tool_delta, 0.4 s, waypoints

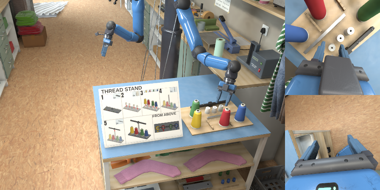R -296 883 1956, -29 91 -29, -18 24 95, 94. L 491 909 1330, -25 91 -34, -81 0 58, 47. Base. Camera 1836, 1 54 84, 100 -2 0

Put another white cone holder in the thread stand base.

R500500500 L486500530 B500500500
